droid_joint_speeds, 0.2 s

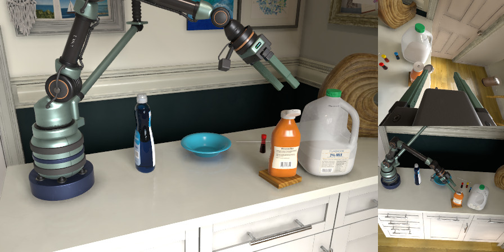R joints -22 18 88 27 -25, 565 228 309, 67 27 -69, 61 -73 31, 66. Camera 706 -647 522, -40 85 -36, 91 42 0

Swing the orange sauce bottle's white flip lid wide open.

[0.01, -0.14, 0.10, 0.04, 0.00, 0.17]
